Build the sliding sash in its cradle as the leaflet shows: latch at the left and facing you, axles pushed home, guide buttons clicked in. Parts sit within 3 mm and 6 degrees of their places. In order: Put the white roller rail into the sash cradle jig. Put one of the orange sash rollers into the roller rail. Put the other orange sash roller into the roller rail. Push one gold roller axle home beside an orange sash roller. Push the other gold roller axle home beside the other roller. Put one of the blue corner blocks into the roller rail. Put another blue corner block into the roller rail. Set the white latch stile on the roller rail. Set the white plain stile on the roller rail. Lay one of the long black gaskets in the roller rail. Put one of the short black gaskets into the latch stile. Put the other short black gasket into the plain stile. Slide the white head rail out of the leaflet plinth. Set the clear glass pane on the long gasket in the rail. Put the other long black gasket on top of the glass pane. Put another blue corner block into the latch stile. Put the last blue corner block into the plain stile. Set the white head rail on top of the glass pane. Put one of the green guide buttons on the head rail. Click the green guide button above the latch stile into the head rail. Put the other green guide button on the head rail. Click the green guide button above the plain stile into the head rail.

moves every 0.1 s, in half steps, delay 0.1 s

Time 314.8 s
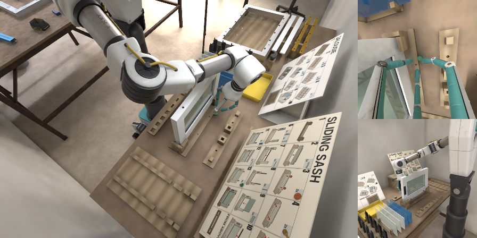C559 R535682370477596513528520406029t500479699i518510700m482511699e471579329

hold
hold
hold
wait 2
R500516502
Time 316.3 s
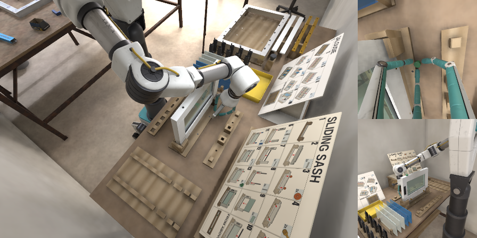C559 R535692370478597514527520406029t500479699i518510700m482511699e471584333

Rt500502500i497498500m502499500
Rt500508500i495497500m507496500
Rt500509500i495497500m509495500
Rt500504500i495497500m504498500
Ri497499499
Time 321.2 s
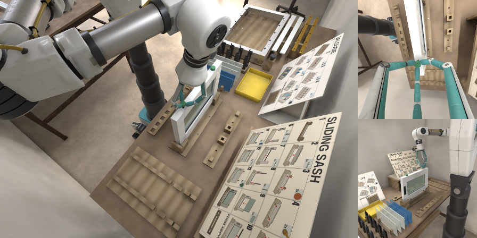C559 R494620338484598507528511405015t500487699i512507700m488507699e420547302

R498498506
hold
hold
hold
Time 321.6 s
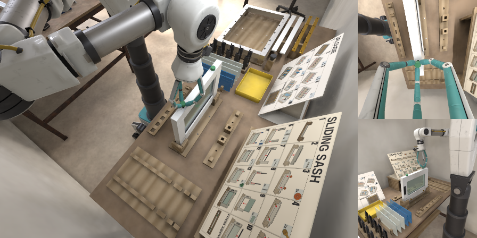C559 R494620338487599503529506404015t500487699i512507700m488507699e419547302

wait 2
R500504504
R498512504t500507498i490493496
R498516504e494502500
R498516504e494502500
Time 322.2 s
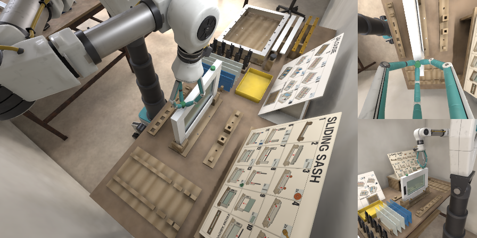C559 R494621338487599503529506404015t500487699i513507700m488507699e419548302

R498512504e494502500
R498506504e494504500
Re494502500
hold
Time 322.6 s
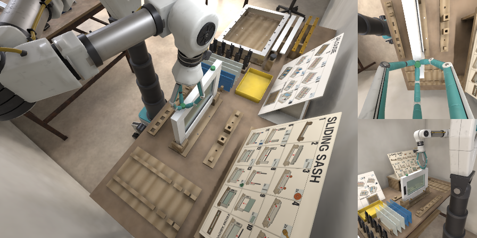C559 R494624338487599503529506404015t500487699i513507700m488507699e419548302

hold
Rt500504499i495497498m505497498
Rt500501500i500500501m500500501
Rt500499500i501500500m499500500
Rt500498500i501501500m499501500
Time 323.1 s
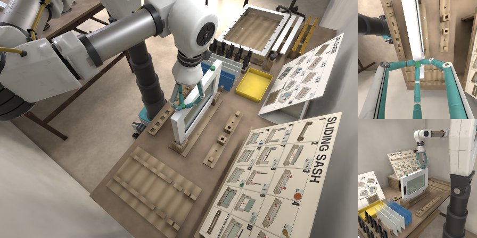C559 R494623338487599503529506404017t500486699i514507700m487508700e419548302

Rt500497500i502501499m498501499
Rt500497500
Ri503502500m497501500
Rt500498500m498501500
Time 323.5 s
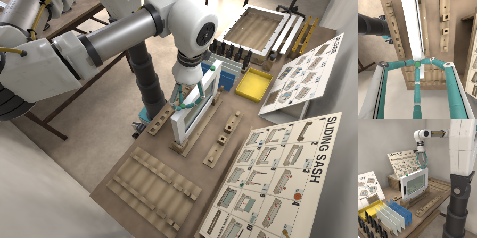C559 R494623338487599503529506404024t500482699i516509700m484509699e419548302

hold
Rt500499500
R500492502500500498500
R498482502500500496500
R496476502497500488500
R492478502495500480500
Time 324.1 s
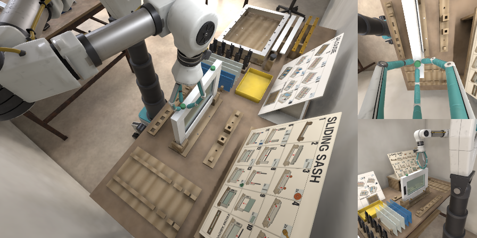C559 R494623338488599503529506404026t500481699i517509700m483509699e418548302

R492484502495500478500
R494490504497500484500
hold
hold
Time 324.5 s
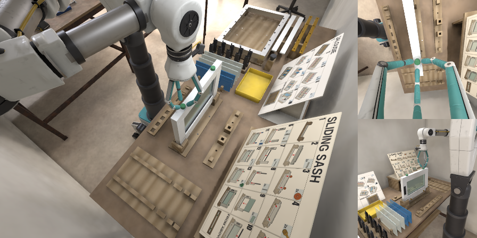C559 R494620338500600500529500404026t500481699i517510700m483509699e410547302

hold
hold
R498498504t500504501i495498500m504498501
hold
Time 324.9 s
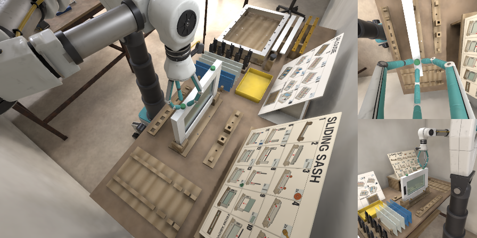C559 R494620338500600500529500404026t500481699i517510700m483509699e410547302

Rt500505500i495497500m504498500
Rt500506500i495497500m505497500
Rt500506500i495497500m505497500
Rt500505500i495497500m505497500
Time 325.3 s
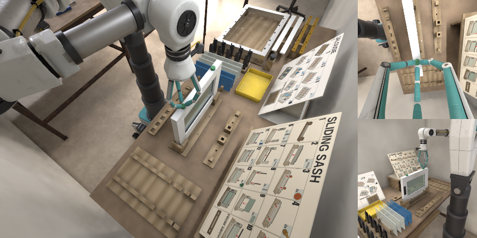C559 R494620338500600500529500404012t500488700i510506700m489506700e410547302

Rt500506500i495497500m505497500
Rt500506500i495497500m505497500
Rt500505500i495497500m505497500
Rt500505498i494497498m506497498
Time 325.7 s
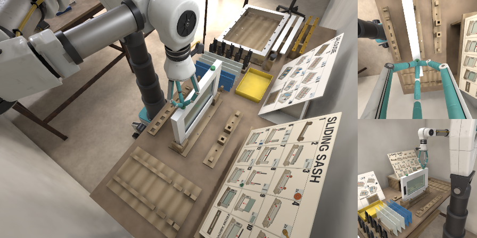C559 R494620338500600500529500404000t500494700i505503701m494503701e410547302

Rt500507498i492495497m508496497
hold
Rt500506498
hold
R500500504m507496497
R500506504m507495497
R500512504t500506498
R498514502
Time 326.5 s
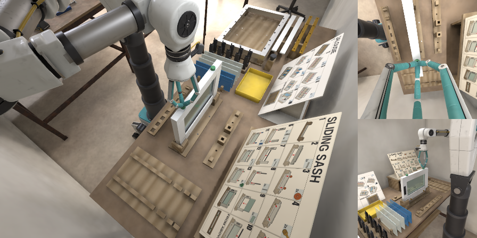C559 R494621338500600500529500404000t500495700i505503700m495503700e410547302

R498510502
Rt500510496i488493495m512493495
Rt500513495i484490493m516491493
hold
Rt500513495m516491493
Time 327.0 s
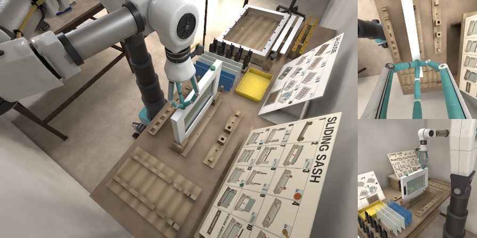C559 R494621338500600500529500404000t500496700i504503700m495503700e410548302

hold
R498498504
R498482504
R498464502
R500450502
R498454504
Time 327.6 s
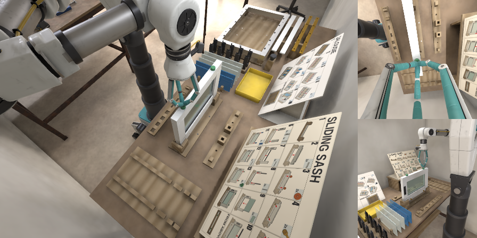C559 R494618338500600500529500404000t500496700i504503700m495503700e410547302

hold
R500486504
hold
Rt500509497i488493495m512493495
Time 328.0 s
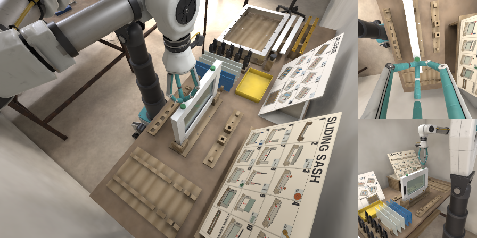C559 R494614338500600500529500404000t500495700i505503700m495503700e410545302

Rt500505498i493496497m507496497
hold
Ri493496497
Ri493496497m507496497
Rt500505498
hold
Rm507497497
R498486504t500502499i496498498m504498498
R498468504t500491499i507504499m494504499
R496444506t500478500i518511500m482511500
R491428511t500475500i521513500m479513500
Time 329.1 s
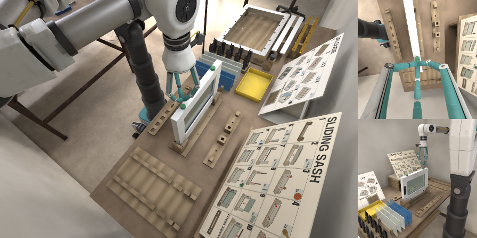C559 R494612338500600500529500404001t500493699i505504700m494504699e410544302

R483416515i516509500m484509500
R475414519t500494500
R471418522
R473426522
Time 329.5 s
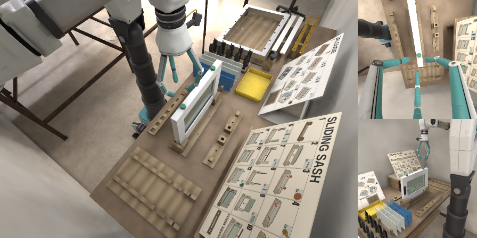C559 R492599339501600500529500404049t500469699i526516700m474516699e409540302

R481444517t500501500i500499500m500499500
R489468511
hold
hold
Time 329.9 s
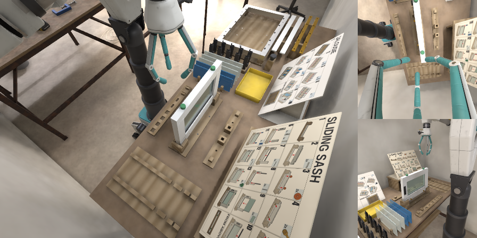C559 R488589342501600500529500404049t500469700i527516700m473515699e408536302

hold
hold
hold
hold
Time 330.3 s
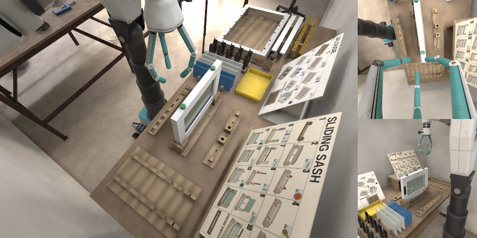C559 R488589342500600500529500404049t500470700i527515700m473515699e409536302

hold
hold
hold
hold
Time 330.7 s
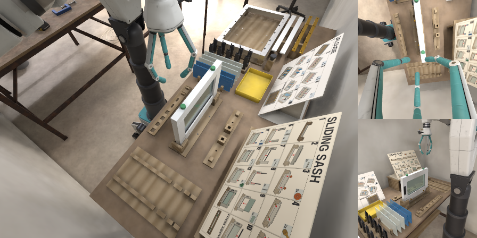C559 R488589342500600500529500404049t500470700i527515700m473515699e409536302

hold
hold
hold
hold
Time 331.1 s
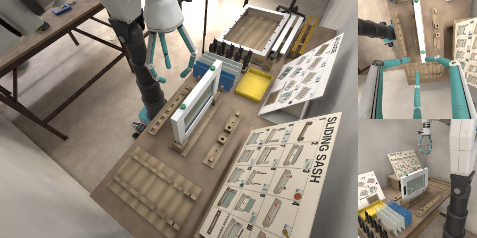C559 R488589342500600500529500404049t500470700i527515700m473515699e409536302

done
